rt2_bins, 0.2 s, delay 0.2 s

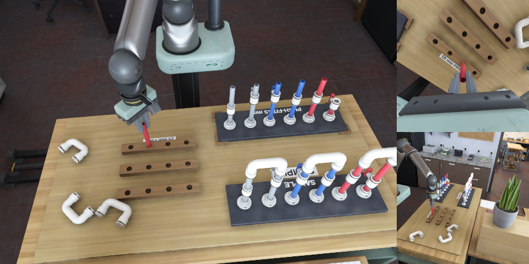R 533 -129 134, 0 0 -100, 71 -71 0, 13. Base. Camera 1077 13 803, -60 2 -80, 8 100 -4

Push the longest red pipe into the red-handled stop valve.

0 126 141 163 128 128 115 255 128 128 128
